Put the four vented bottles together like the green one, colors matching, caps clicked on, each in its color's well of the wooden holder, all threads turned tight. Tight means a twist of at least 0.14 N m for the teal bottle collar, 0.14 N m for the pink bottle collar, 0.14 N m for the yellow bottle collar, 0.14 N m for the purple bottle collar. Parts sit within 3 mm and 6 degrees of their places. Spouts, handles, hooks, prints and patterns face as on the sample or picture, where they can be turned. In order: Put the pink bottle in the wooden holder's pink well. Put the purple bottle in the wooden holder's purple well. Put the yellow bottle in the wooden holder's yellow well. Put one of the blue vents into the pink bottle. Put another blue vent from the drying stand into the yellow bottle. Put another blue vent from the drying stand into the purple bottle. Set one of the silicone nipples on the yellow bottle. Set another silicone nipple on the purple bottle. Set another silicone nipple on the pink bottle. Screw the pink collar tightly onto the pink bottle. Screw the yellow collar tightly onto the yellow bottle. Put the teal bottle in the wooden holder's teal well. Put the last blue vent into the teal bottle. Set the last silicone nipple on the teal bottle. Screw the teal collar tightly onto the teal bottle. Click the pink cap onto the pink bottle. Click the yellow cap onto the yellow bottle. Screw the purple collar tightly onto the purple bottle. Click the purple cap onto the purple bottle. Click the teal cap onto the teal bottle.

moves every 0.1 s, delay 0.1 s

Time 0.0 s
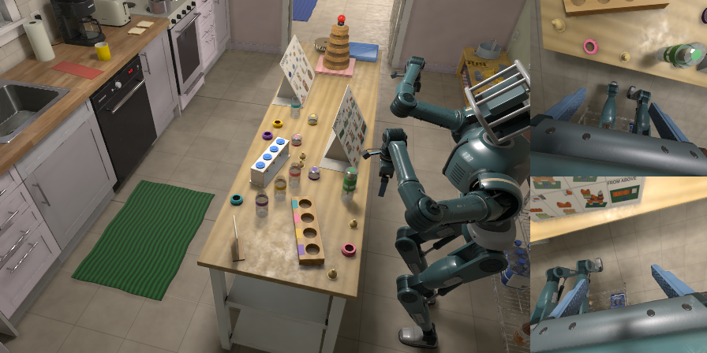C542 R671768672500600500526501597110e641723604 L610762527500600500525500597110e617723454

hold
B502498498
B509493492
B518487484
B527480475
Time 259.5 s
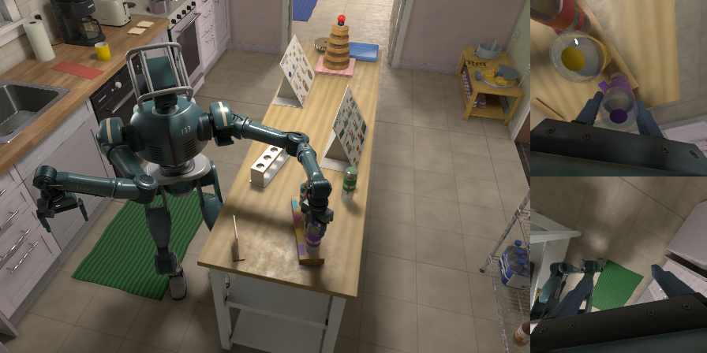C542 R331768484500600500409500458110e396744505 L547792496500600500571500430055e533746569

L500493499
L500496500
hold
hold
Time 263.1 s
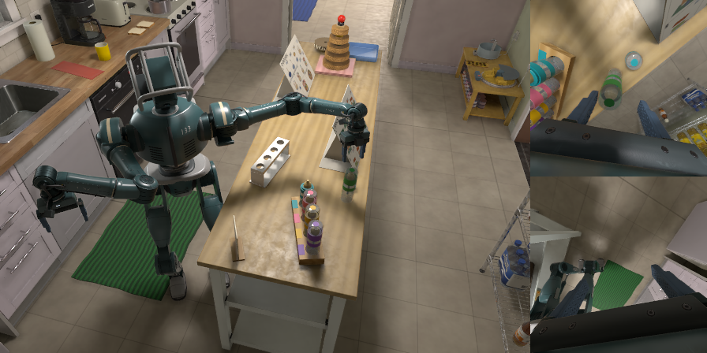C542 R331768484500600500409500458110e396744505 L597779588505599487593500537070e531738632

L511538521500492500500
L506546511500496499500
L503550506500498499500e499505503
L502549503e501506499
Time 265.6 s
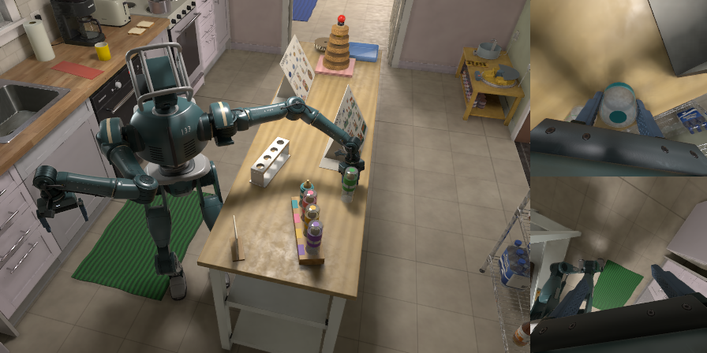C542 R331768484500600500409500458110e396744505 L600826593506599487591500542054e533742627

hold
L500498500
L500488500500500500507
L500475500
L500461500
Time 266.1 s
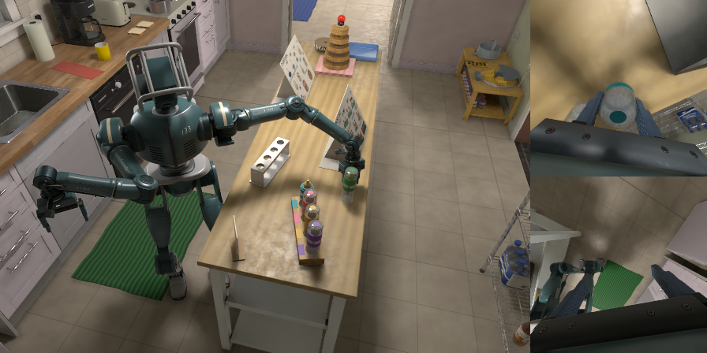C542 R331768484500600500409500458110e396744505 L600821593506599487591500542054e532741629

L498453500e493497515
L491452501e490497518
L482455501e486496523
L469465500
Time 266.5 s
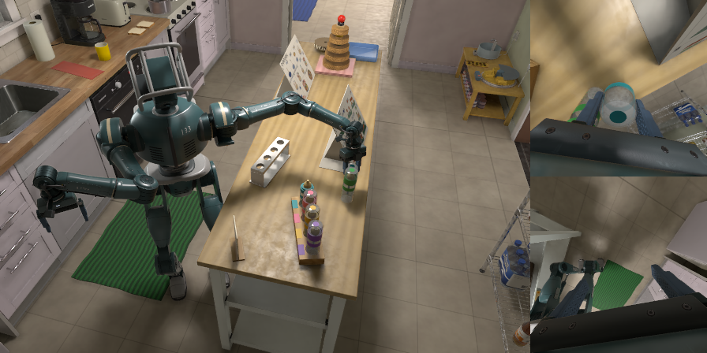C542 R331768484500600500409500458110e396745505 L595799593507599487591499543054e528739638

L457475498
L451480496
L450482493e477495526
L451482487e482498519
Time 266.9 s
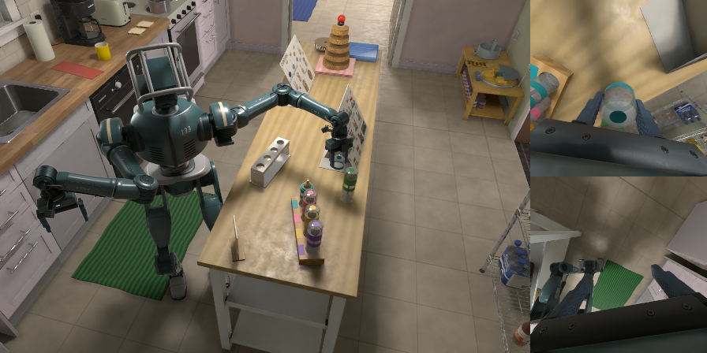C542 R331768484500600500409500458110e396745504 L577791592507599487590499543054e518736650

L453482481e488499512
L456481475e495499505
L460481470
L465481464
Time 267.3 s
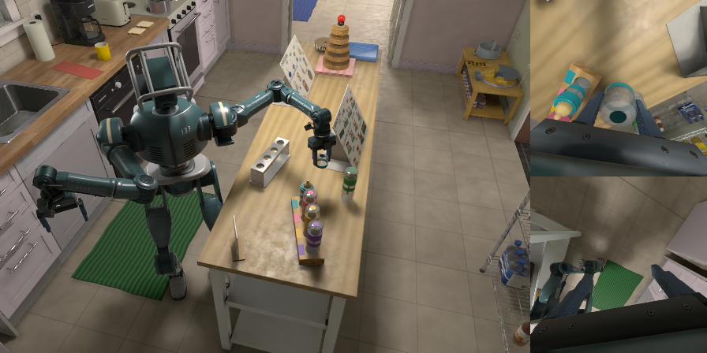C542 R331768484500600500409500458110e396744505 L558782582507599487590499543054e515735653

L469484461
L473492461
L477500463
L483504472
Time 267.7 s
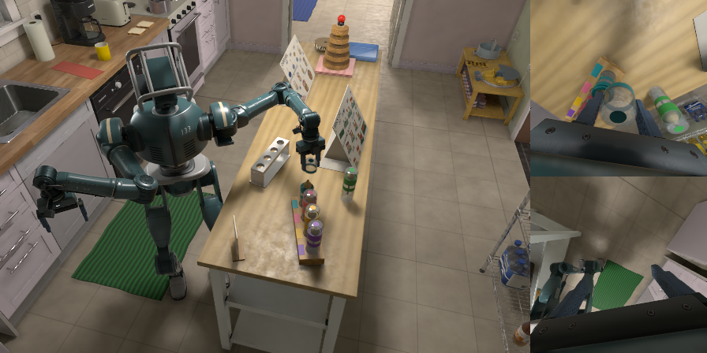C542 R331768484500600500409500458110e396744505 L546778566506599487591500542054e523734645

L489503482
L495502491
hold
hold
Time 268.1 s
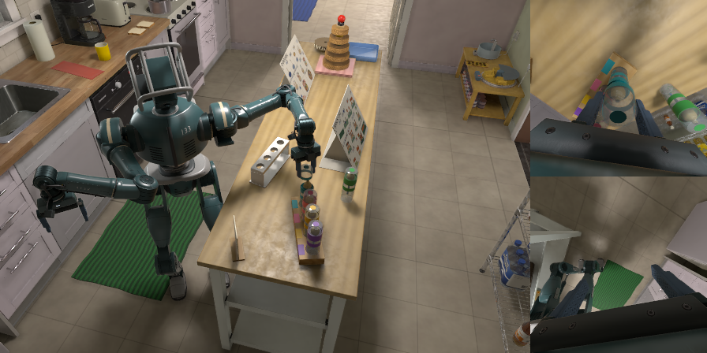C542 R331768484500600500409500458110e396744505 L543780561506599487591500542054e525735641

hold
L503505493
L506511487
L506517489
L504520495e503503495
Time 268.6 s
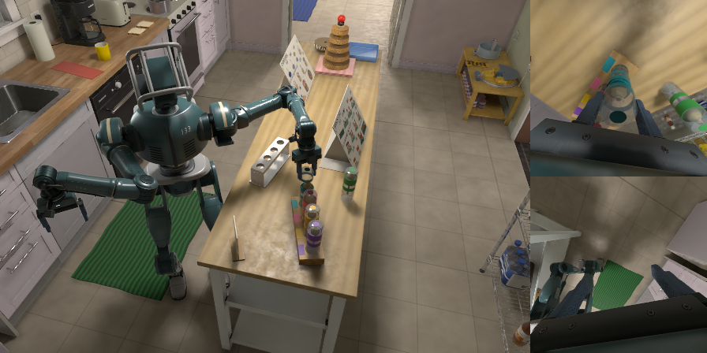C542 R331768484500600500409500458110e396744505 L545784557506599487591500542054e527735638

L501518498
L500514499
L500511500
L500507500500500500505
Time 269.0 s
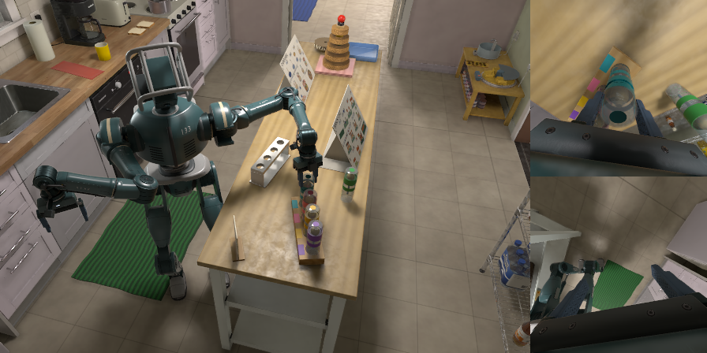C542 R331768484500600500409500458110e396744505 L545790557506599487591500542055e527735638

L500505500
hold
hold
L500501500500500500490
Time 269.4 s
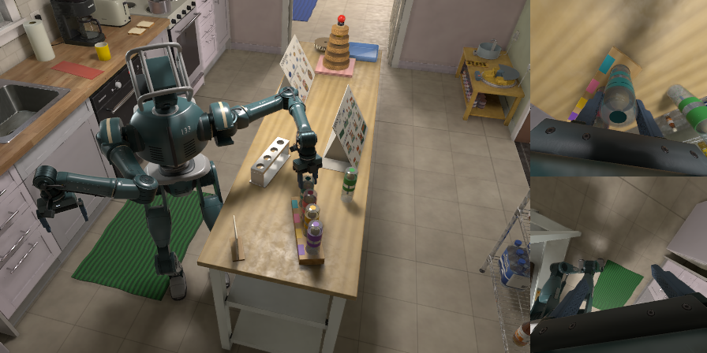C542 R331768484500600500409500458110e396744505 L545791557506599487591500542055e527735638

hold
L500503500
L500505500
L500508501
L500510501
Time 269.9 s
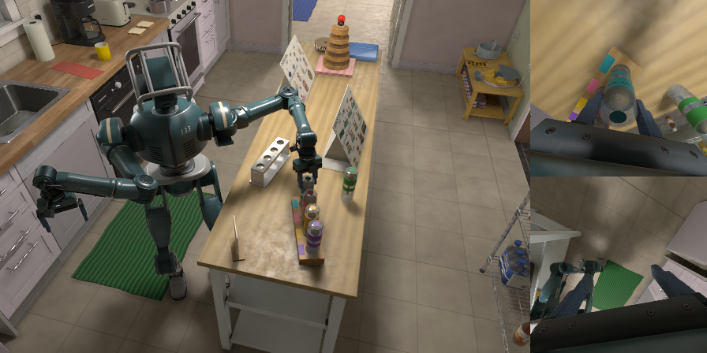C542 R331768484500600500409500458110e396744505 L545791557506599486591500542055e527735638

L500512500
L500514500
L501515500
hold
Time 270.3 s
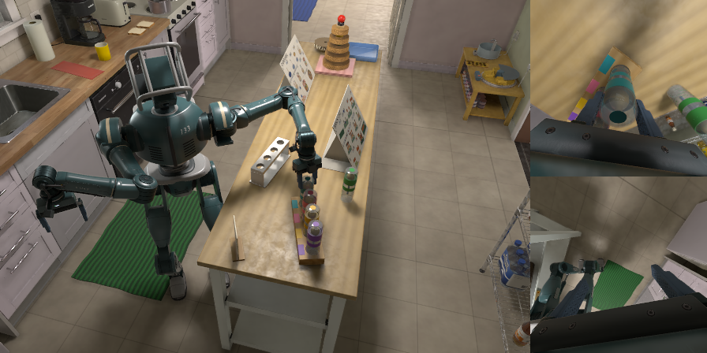C542 R331768485500600499409500458110e396744505 L545791557507599486591500543055e527735638

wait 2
L500510500
L500505500
L500500500
L500496500
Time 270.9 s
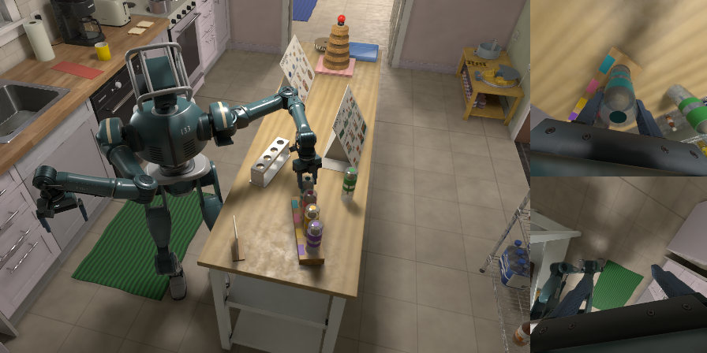C542 R331768484500600500409500458110e396745505 L545791557506599486591500542055e527735638

L500494500
L500494500
L500496500
hold
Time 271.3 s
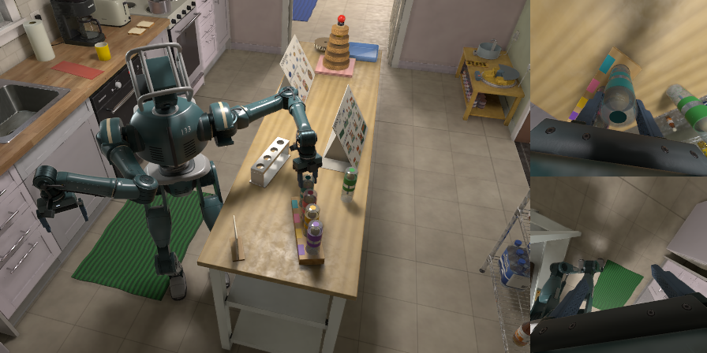C542 R331768484500600500409500458110e396744504 L545790557506599487591500542055e527735638

hold
hold
L500503500
L500506500
L500506500
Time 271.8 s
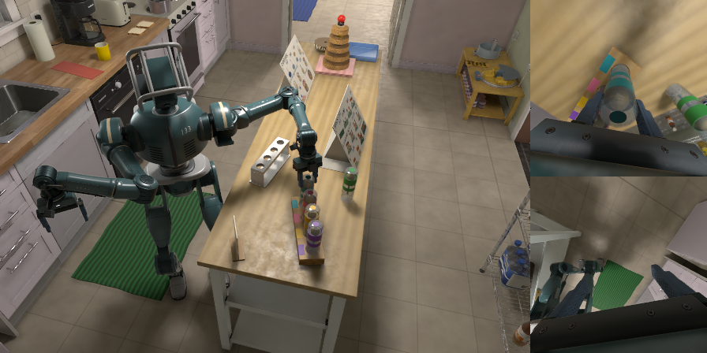C542 R331768484500600500409500458110e396744504 L545790557506599487591500542055e527735638

L500503500500500500510
L500501500500500500508
L500501500
hold
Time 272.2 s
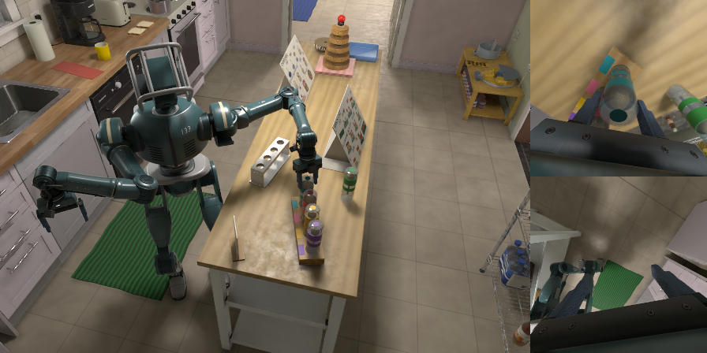C542 R331768484500600500409500458110e396744505 L545791557506599487591500542063e527735638

L500498500
L500487500
L499475500e500503501
L493465503e500505500
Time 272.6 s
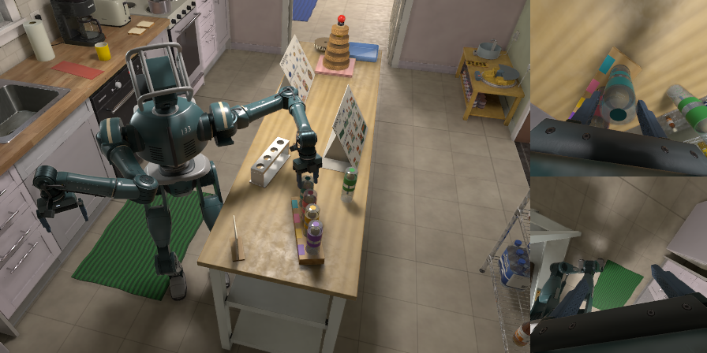C542 R331768484500600500409500458110e396744505 L545788557506599487591500542063e527735638

L486461506500500500517
L474466512
L463475517
L461479518
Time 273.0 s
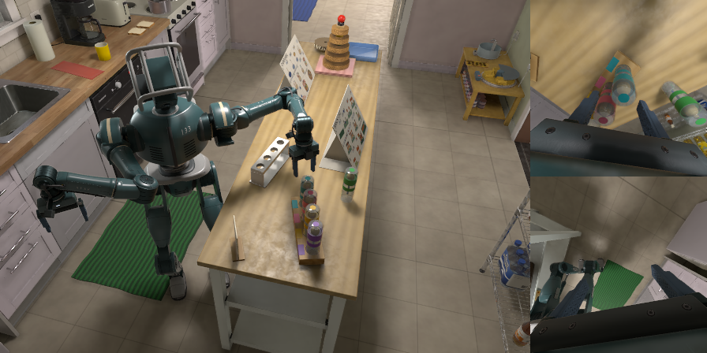C542 R331768484500600500409500458110e396744505 L534772562506599486591500542080e525736642

L465482516
L474487511
L483492507
L492496503
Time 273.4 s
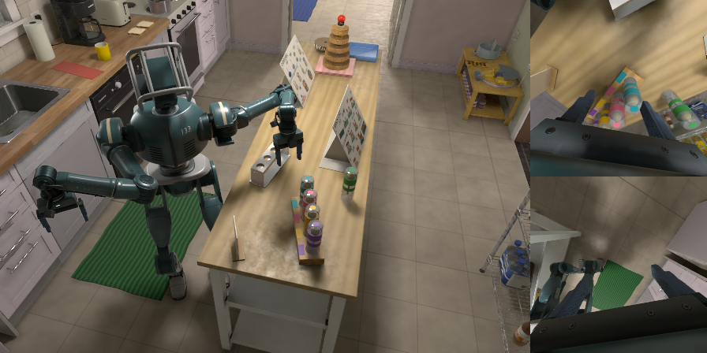C542 R331768484500600500409500458110e396744505 L524766567506599486591500542080e522736645

hold
hold
hold
hold
hold
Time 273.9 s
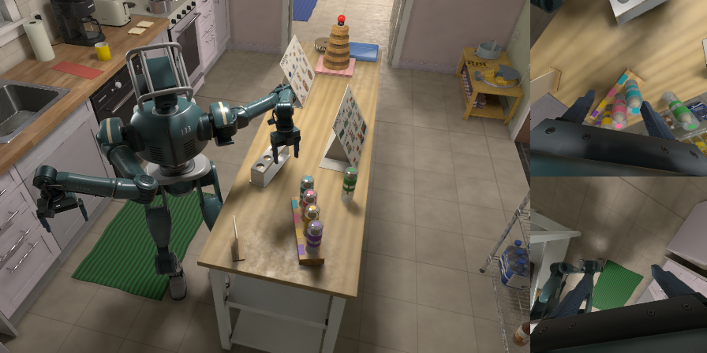C542 R331768484500600500409500458110e396744505 L522765567506599487591500542080e522736645

hold
L499501500
hold
L500500500
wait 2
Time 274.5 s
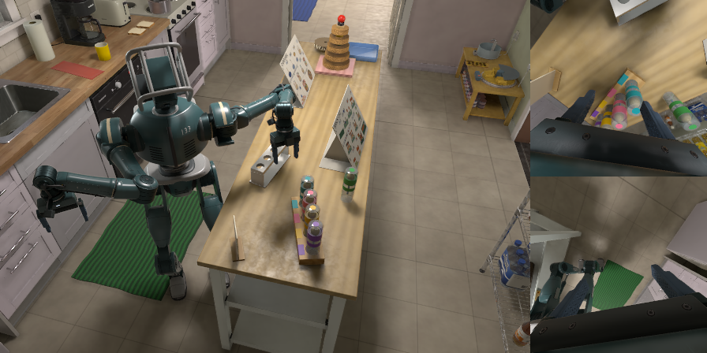C542 R331768484500600500409500458110e396744505 L522765567506599487591500542080e522736645

hold
hold
hold
hold
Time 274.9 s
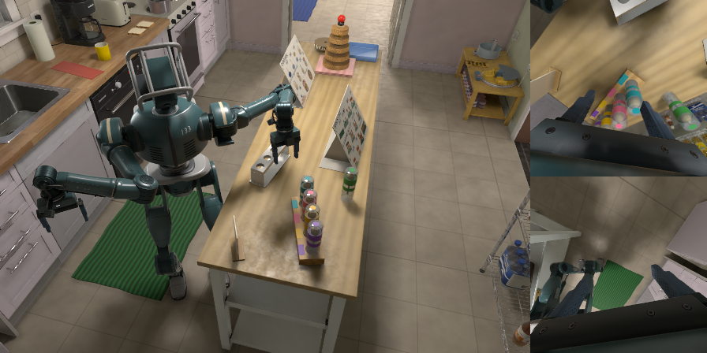C542 R331768484500600500409500458110e396744505 L522765567506599487591500542080e522736645

hold
hold
hold
hold
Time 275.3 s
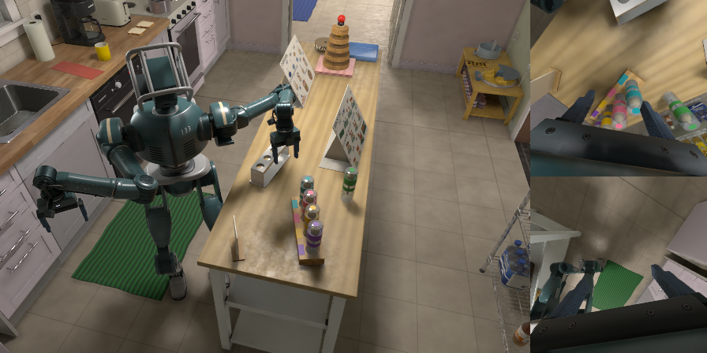C542 R331768484500600500409500458110e396744505 L522765567506599487591500542080e522736645

done
